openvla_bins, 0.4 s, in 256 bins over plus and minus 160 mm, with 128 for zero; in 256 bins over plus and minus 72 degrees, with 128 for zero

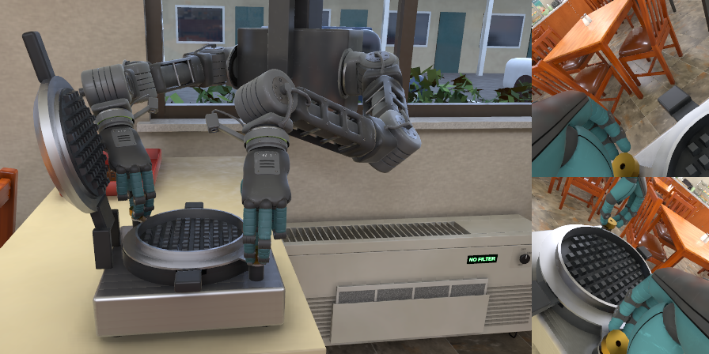R -220 52 822, -2 96 29, 50 26 -83, 25, tips 15 25 124, 24 65 125, 6 65 126, -10 40 66. L -13 100 674, -2 95 30, -5 -30 95, 30, tips 15 -25 124, 24 -69 125, 6 -69 125, -10 -40 66. Base. Camera 1261, 2 -96 -29

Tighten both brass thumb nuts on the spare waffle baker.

128 128 127 128 131 129 16 131 154 118 126 118 124 127 118 123 128 128 125 128 128 128 128 128 128 78 128 128 128 128 128 128 128 128 128 128 128 128 128 128 128
